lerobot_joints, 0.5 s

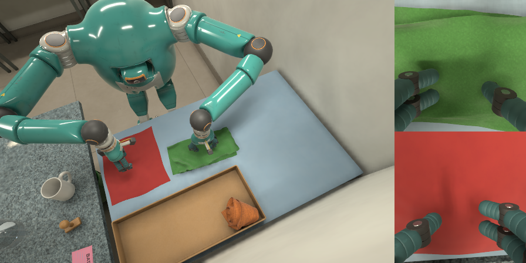R joints 104 58 -73 109 -90 87 -115, 478 -114 92, 3 0 -100, 99 16 3, 37, tips 0 -28 146, 12 27 146, -12 27 147. L joints 102 68 -84 108 -90 76 -22, 486 204 33, 0 2 -100, 8 -100 -2, 43, tips 0 30 146, 12 -29 147, -12 -29 146. Torso joints 403. Base. Camera 804 137 833, -44 7 -89, 25 97 -5
{"right_j1.pos": 104.4, "right_j2.pos": 57.5, "right_j3.pos": -72.7, "right_j4.pos": 108.7, "right_j5.pos": -89.9, "right_j6.pos": 87.5, "right_j7.pos": -114.6, "right_grip.pos": 29, "right_thumb_x.pos": 0.0, "right_thumb_y.pos": -27.6, "right_thumb_z.pos": 145.7, "right_index_x.pos": 11.5, "right_index_y.pos": 26.5, "right_index_z.pos": 146.4, "right_middle_x.pos": -11.5, "right_middle_y.pos": 26.6, "right_middle_z.pos": 147.0, "left_j1.pos": 102.5, "left_j2.pos": 68.4, "left_j3.pos": -84.4, "left_j4.pos": 108.4, "left_j5.pos": -90.5, "left_j6.pos": 76.3, "left_j7.pos": -22.1, "left_grip.pos": 34, "left_thumb_x.pos": 0.0, "left_thumb_y.pos": 30.5, "left_thumb_z.pos": 146.0, "left_index_x.pos": 11.5, "left_index_y.pos": -29.3, "left_index_z.pos": 146.7, "left_middle_x.pos": -11.5, "left_middle_y.pos": -29.1, "left_middle_z.pos": 146.4, "t1.pos": 403.0, "forward.pos": 0.0, "left.pos": 0.0, "turn_left.pos": 0.0}

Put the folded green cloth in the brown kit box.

{"right_j1.pos": 104.4, "right_j2.pos": 57.5, "right_j3.pos": -72.7, "right_j4.pos": 108.7, "right_j5.pos": -89.9, "right_j6.pos": 87.5, "right_j7.pos": -114.6, "right_grip.pos": 30, "right_thumb_x.pos": 0.0, "right_thumb_y.pos": -27.4, "right_thumb_z.pos": 145.7, "right_index_x.pos": 11.5, "right_index_y.pos": 26.4, "right_index_z.pos": 146.5, "right_middle_x.pos": -11.5, "right_middle_y.pos": 26.4, "right_middle_z.pos": 147.0, "left_j1.pos": 100.8, "left_j2.pos": 66.7, "left_j3.pos": -85.0, "left_j4.pos": 107.4, "left_j5.pos": -92.5, "left_j6.pos": 74.8, "left_j7.pos": -22.3, "left_grip.pos": 34, "left_thumb_x.pos": 0.0, "left_thumb_y.pos": 31.0, "left_thumb_z.pos": 145.7, "left_index_x.pos": 11.5, "left_index_y.pos": -29.8, "left_index_z.pos": 146.7, "left_middle_x.pos": -11.5, "left_middle_y.pos": -29.2, "left_middle_z.pos": 146.4, "t1.pos": 403.0, "forward.pos": -0.1, "left.pos": 0.1, "turn_left.pos": 0.0}
